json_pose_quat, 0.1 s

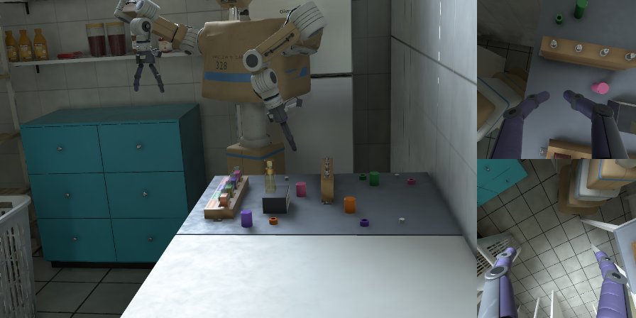R 308 -269 308, 0 0 -100, 0 100 0, 126, tips 0 -74 146, 0 74 147. L 270 364 133, -23 26 -94, 75 66 0, 21, tips 0 19 146, 0 -19 146. Base. Camera 1704 1317 581, -74 -61 -27, -62 78 -7
{"right": {"position": [0.308, -0.269, 0.308], "rotation": [0.001, -0.001, -1.000, -0.002], "gripper": 0.126, "thumb": [0.000, -0.074, 0.146], "index": [0.000, 0.074, 0.147]}, "left": {"position": [0.270, 0.364, 0.133], "rotation": [0.160, -0.407, -0.896, -0.072], "gripper": 0.021, "thumb": [0.000, 0.019, 0.146], "index": [0.000, -0.019, 0.146]}, "base": [0.000, 0.000, 0.000]}

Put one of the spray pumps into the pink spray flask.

{"right": {"position": [0.308, -0.269, 0.307], "rotation": [0.002, -0.001, -1.000, -0.002]}, "left": {"position": [0.241, 0.395, 0.133], "rotation": [0.158, -0.246, -0.955, -0.041], "gripper": 0.022, "thumb": [0.000, 0.020, 0.146]}}
